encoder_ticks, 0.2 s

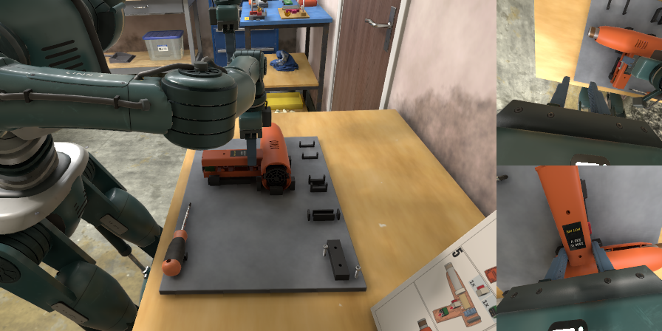R joints 82 2 -97 84 -97 82 83, 416 70 78, 0 0 -100, 0 100 0, 46. L joints 128 61 -117 121 -72 87 54, 374 256 253, 0 0 -100, -2 -100 0, 36. Torso joints 401. Base. Camera 419 -579 497, -2 82 -57, 100 -1 -4
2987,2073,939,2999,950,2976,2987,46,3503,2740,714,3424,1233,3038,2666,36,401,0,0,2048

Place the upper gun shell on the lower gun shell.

2983,2073,935,2998,945,2971,2987,36,3503,2740,714,3424,1233,3038,2666,36,401,0,0,2048
